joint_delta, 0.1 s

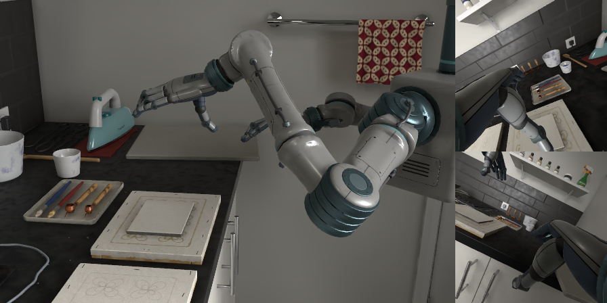R joints 55 29 109 127 3 58 -134, 427 172 991, 22 56 -80, 66 52 54, 93, tips 15 -10 122, 21 103 119, 4 105 123, -13 105 119, -28 102 98. L joints 124 115 90 133 30 102 -151, 414 466 1124, 36 0 -93, -67 -70 -25, 93, tips 15 32 109, 21 -125 105, 4 -127 109, -13 -127 105, -31 -120 82. Torso joints 787. Camera -422 1135 1422, 68 -66 -32, -70 -71 1

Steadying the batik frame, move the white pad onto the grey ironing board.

R489417465472408551515500i500500500r500500500 L475501468465513471454500t501493506i500503501m500502500r500506505l502504505
